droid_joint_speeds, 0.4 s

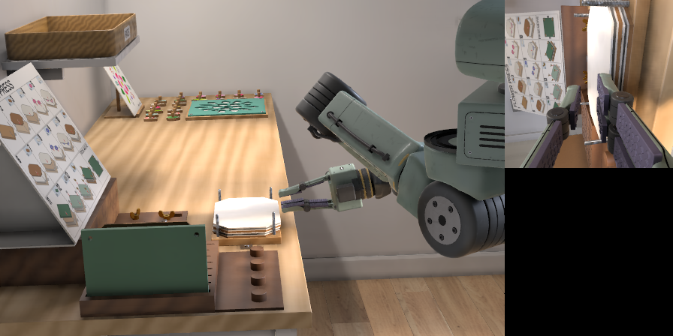R joints 30 109 129 89 121 115 -47, 684 -391 58, 88 44 -17, -16 -7 -99, 17. Torso joints 592. Base. Camera -13 1129 587, 44 -86 -27, -89 -45 -3

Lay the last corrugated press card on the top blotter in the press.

[-0.55, 0.40, -0.28, 0.73, -0.03, -0.37, 0.22, 0.85, 0.001, 0.000, 0.000, 0.000]
